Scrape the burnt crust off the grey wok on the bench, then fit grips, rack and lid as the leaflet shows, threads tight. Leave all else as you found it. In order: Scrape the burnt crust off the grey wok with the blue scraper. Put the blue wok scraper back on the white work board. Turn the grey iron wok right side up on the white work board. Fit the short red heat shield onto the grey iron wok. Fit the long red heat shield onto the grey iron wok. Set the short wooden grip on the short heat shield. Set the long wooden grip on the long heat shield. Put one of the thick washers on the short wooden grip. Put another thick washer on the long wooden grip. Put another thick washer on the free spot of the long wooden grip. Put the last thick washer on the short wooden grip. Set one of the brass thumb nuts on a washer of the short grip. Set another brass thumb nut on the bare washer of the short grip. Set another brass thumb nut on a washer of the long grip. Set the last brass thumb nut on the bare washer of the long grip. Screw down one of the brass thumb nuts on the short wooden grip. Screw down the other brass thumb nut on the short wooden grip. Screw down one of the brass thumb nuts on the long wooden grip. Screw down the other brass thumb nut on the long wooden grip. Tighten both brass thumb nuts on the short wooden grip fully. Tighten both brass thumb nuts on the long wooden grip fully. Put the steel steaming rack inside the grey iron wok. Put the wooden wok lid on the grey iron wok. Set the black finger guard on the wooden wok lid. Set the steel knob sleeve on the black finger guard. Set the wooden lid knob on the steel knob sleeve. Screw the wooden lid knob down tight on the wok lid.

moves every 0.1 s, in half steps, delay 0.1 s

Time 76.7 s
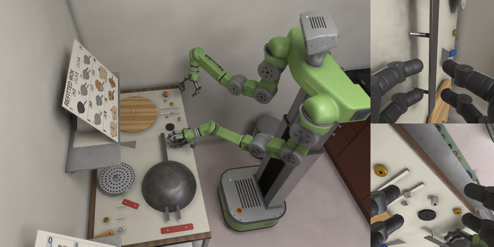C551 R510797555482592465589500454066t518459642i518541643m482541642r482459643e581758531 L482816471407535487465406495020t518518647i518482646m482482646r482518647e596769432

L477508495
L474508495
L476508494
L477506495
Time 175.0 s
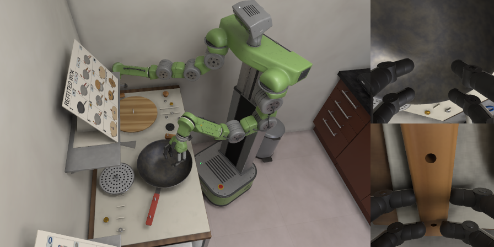C551 R376826572463592489528500404027t518479630i518523630m482515628r482485628e475757563 L486793425470592475564500423039t518527647i518472647m482473646r482527647e568775458

R540450475 L549498387
R558440461 L546500392
R569434450t500505498i500491497m500499500r500501500 L541498407
R577436441t500506497m500498499r500502499 L529498434
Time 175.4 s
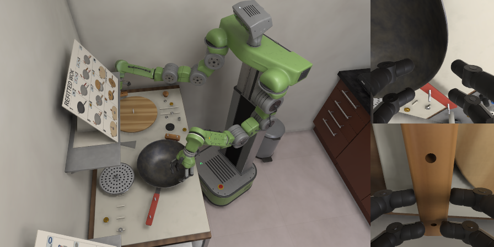C551 R387814565462592489527500404027t518479631i518522630m482515628r482485628e487762559 L496793401470592475564500423039t518527647i518472647m482473646r482527647e571775450

R579438434t500507497i500490496m500497499r500503499 L519498460
R578446425i500489496r500503499 L509498481
R575456417m500498499
R569468406r500501500
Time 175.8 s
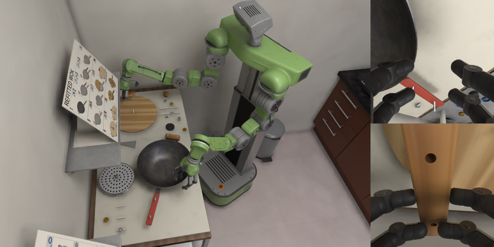C551 R400804552462592489527500404027t518479631i518522630m482512627r482487627e497765554 L498792395470592475564500423039t518527647i518472647m482473646r482527647e571775447

R559476396t500506497i500491496m500501500r500499500
R546484390t500505497i500492497m500502501r500498501
R536492386t500504498i500493498m500503502r500497502
R530496380i500494498m500503502e512504461
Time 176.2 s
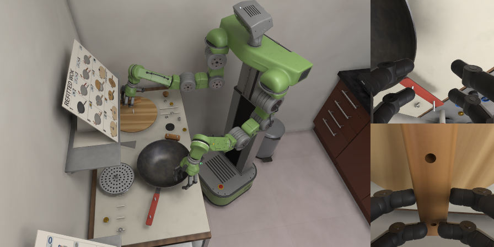C551 R411800532462592490527500404027t518479631i518522630m482513627r482487627e508766546 L498792395470592475564500423039t518527647i518472647m482473646r482527647e571775448

R527496380t500504499i500495498m500503501r500497501e506502462
R527494380t500503499i500496498m500504501r500496501e503496459
R530486383e503490459
R536480386e501490458
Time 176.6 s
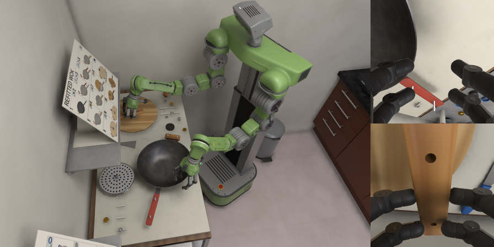C551 R418799504462592490527500404028t518479631i518523631m482517629r482482629e510766536 L498792395470592475564500423039t518527647i518472647m482473646r482527647e571775448

R538476390i500494498m500499500r500501500
R537474405t500504498r500502499
R534474423i500493497m500498499
R528480447t500505498i500492497m500498499r500502499
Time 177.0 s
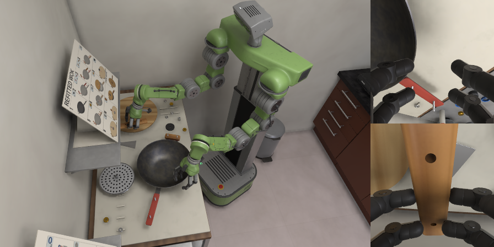C551 R424795486462592490527500404028t518479631i518523631m482517629r482483629e511764530 L498792395470592475564500423039t518527647i518472647m482473646r482527647e571775448

R519484468i500493497
R509492487
hold
hold
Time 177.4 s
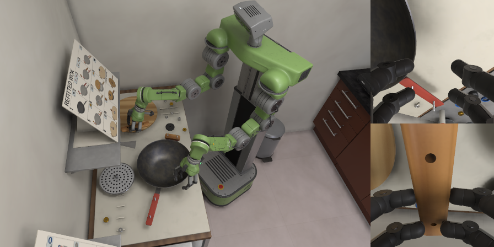C551 R428792480462592489527500404027t518479631i518522630m482515628r482484628e511762527 L498792395470592475564500423039t518527647i518472647m482473646r482527647e571775448

R501498501t500504498
Rr500499500
Rm500501500
hold
R502500504
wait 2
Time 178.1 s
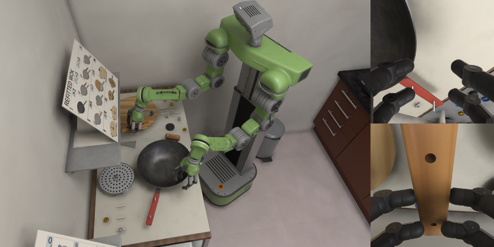C551 R427792480463592489528500404027t518479631i518522630m482516628r482484628e511762527 L498792395470592475564500423039t518527647i518472647m482473646r482527647e571775448

hold
B501503500
B506512500
B512525500
B518538500
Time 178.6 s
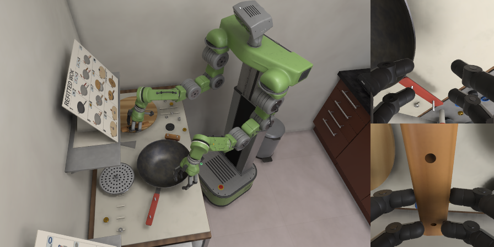C551 R428792480463592489528499404027t518479631i518522630m482516628r482484628e512762525 L498792395470592474564500423039t518527647i518472647m482473646r482527647e572775446

B523548500
B527556500
B528559500
B527558500
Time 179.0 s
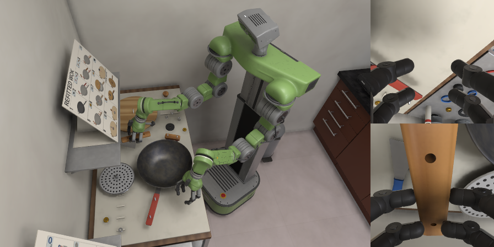C551 R431793458463592489528500404027t518479631i518522630m482516628r482484628e514762505 L501793373470592475564500423039t518527647i518472647m482473646r482527647e574775426

L502496507 B525554501
B522547501
R502498507 B518537500
B512524500
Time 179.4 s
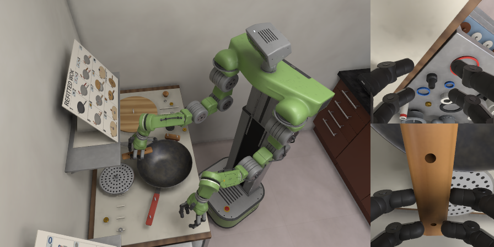C551 R435792433462592489528500404027t518479631i518522630m482516628r482484628e518762481 L505793348470592475564500423039t518527647i518472647m482473646r482527647e578775401

B506511500
hold
hold
hold
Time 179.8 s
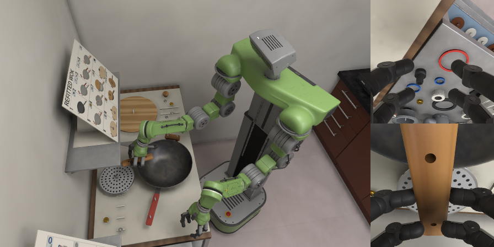C551 R435792426462592489528500404027t518479631i518522630m482516628r482484628e519762473 L506793341470592475564500423039t518527647i518472647m482473646r482527647e579775394

hold
hold
hold
hold
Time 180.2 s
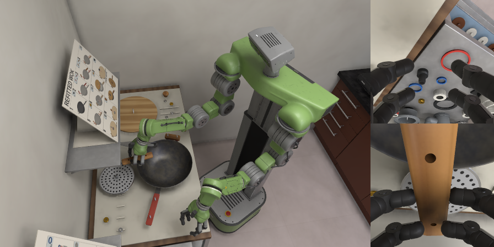C551 R435792427463592489528500404027t518479631i518522630m482516628r482484628e519762473 L506793342470592475564500423039t518527647i518472647m482473646r482527647e579775394

hold
hold
R504500496500496500500
R508500486500490500500
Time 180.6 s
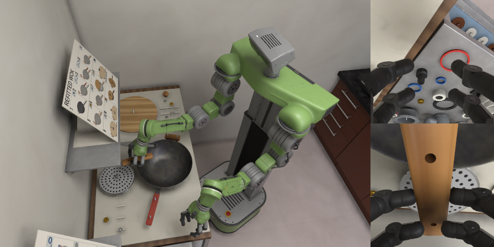C551 R435792427463592489528500404027t518479631i518522630m482516628r482484628e519762473 L506792342470592475564500423039t518527647i518472647m482473646r482527647e579775394

R513502468500480500500
R520504456500470500500
R525506441500460500500
R529506431499454501500
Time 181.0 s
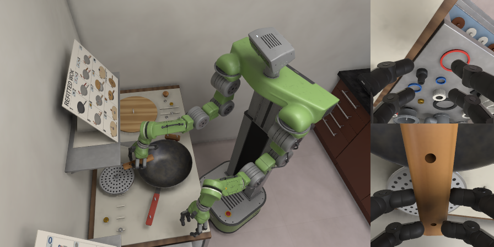C551 R438793421464592485540500408027t518479631i518522630m482516628r482484628e519762472 L506793342470592475564500423039t518527647i518472647m482473646r482527647e579775394

R532508425499452501500
R532508425500450500500
R530506424500450500500m500499500r500501500
R529506426499450499500t500505498i500493497
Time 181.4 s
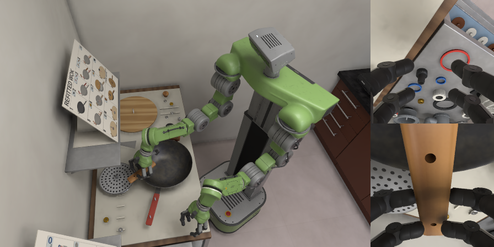C551 R444795406471592474568500427027t518479631i518522630m482516628r482484628e519763468 L506792342470592475564500423039t518527647i518472647m482473646r482527647e579775394

R530508424499450499500i500491496m500498499r500502499
R530508427499450501500t500506497i500490496m500497499r500503499
R529508431499454501500t500507497m500497499r500503499
R525508438499460501500t500508497i500489496m500497499r500503499
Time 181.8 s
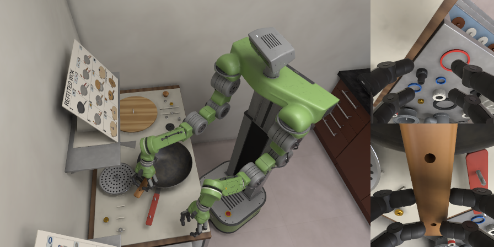C551 R450797390482592466589500455027t518479631i518522630m482514628r482485628e516761462 L506793342470592475564500423039t518527647i518472647m482473646r482527647e579775394

R520508453499468499500m500497499r500503499
R515506470499478499500t500507497m500499500r500501500
R509504484500488500500t500506497i500491496m500501500r500499500
R504502496t500503498i500494498m500505502r500495502
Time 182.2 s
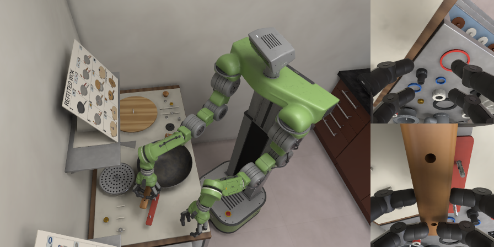C551 R454799379491592462597500477027t518479631i518522630m482511627r482488627e513759456 L506793342470592475564500423039t518527647i518472647m482473646r482527647e579775394

R501500501t500502499i500496499m500506503r500493503
Rm500505502r500495502
hold
hold
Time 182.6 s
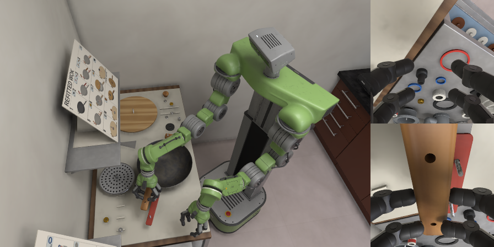C551 R455800378492592462598500479028t518478631i518523631m482518629r482482629e513759456 L506792342470592475564500423039t518527647i518472647m482473646r482527647e579775394

R504500496
R507502490t500504498i500495498m500499500
R512506478r500501500
R516508468
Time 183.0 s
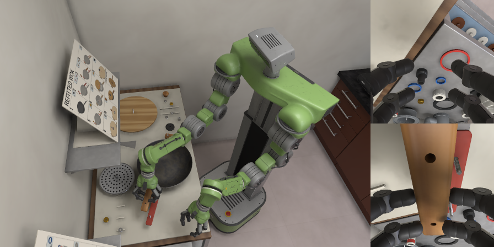C551 R456801376492592462598500479028t518479631i518523631m482517629r482482629e513759454 L506792342470592475564500423039t518527647i518472647m482473646r482527647e579775394

R520510458500502500500t500504498i500494497m500499499r500502499
R520510458t500505498i500493497m500499499
R517512464
R513510474
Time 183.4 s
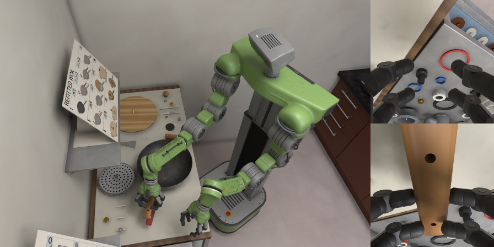C551 R459803368492592463598500478027t518479631i518522630m482516629r482484629e514758450 L506793342470592475564500423039t518527647i518472647m482473646r482527647e579775394

R508508486m500499500
R504504496
hold
hold
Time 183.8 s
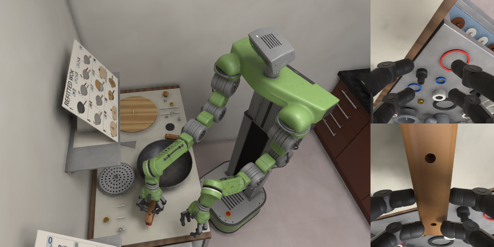C551 R460805365492592463598500478027t518479631i518522630m482516628r482484629e514758448 L506793342470592475564500423039t518527647i518472647m482473646r482527647e579775394

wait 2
R502498504
R502500504
hold
R502502504
R503504503
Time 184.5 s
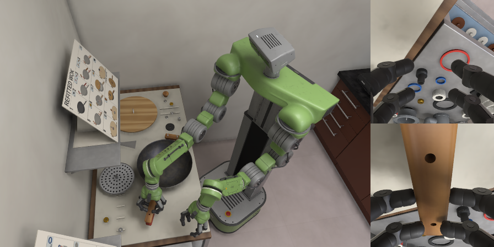C551 R460805366491592462598500478027t518479631i518522630m482515628r482484629e514758448 L506793342470592475564500423039t518527647i518472647m482473646r482527647e579775394

R503506503
R503508503
R502512504
R500516503
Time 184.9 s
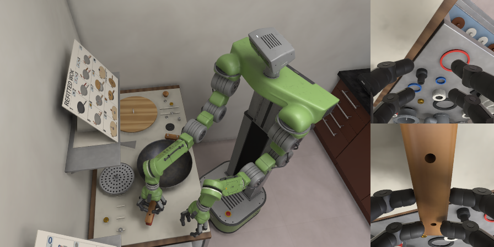C551 R460806366491592462598500478027t518479631i518522630m482515628r482484629e514759449 L506793342470592475564500423039t518527647i518472647m482473646r482527647e579775394

R501518501
R501518501
R503516503
R500512503
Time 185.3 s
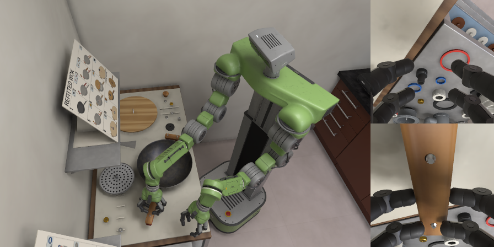C551 R460810366492592462598500478027t518479631i518522630m482515628r482484629e514761449 L506793342470592475564500423039t518527647i518472647m482473646r482527647e579775394

R501508501
R501504501
hold
hold
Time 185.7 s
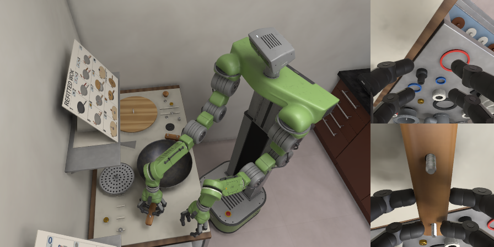C551 R460813366491592462598500478027t518479631i518522630m482515628r482484629e515762449 L506793342470592475564500423039t518527647i518472647m482473646r482527647e579775394

Rt500503498i500495498m500501500
Rt500501500i500498500m500501500
Rt500499500i500501500r500499500
Rt500499500i500501500m500501500r500498500
Rt500498500i500502500m500502500r500497500
Rt500498500i500502500m500503500r500497500
Rt500495500i500505500m500508501r500493501
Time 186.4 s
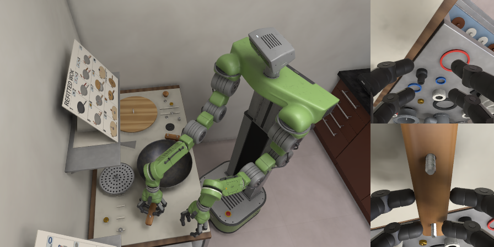C551 R460813366491592462598500478032t518477631i518524631m482517629r482482629e515762449 L506793342470592475564500423039t518527647i518472647m482473646r482527647e579775394

Rt500493499i500508500m500511501r500489501
Ri500505499m500510501
Rt500497500r500494501
Rm500503501r500497501
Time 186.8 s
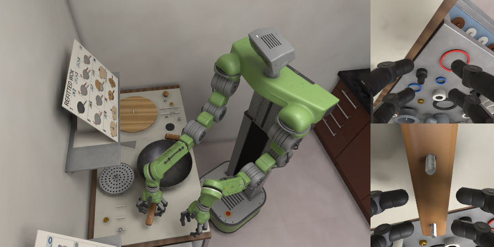C551 R460813366491592462598500478045t518469630i518531630m482529630r482471630e515762449 L506793342470592475564500423039t518527647i518472647m482473646r482527647e579775394

R502496504
R502492504
R500482503m500501500
R501472501i500500501
